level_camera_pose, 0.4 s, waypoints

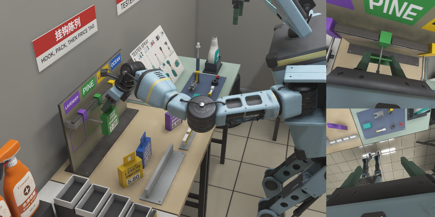R 327 552 1581, 0 100 0, 34 0 94, 110. L -235 770 1205, -55 81 20, 35 0 94, 51. Base. Camera 997, -1 55 84, 100 2 0
R582638645500600500534500594110 L441692551445581520535500594051 B500500500

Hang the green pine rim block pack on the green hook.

L441692551445581520535500594062
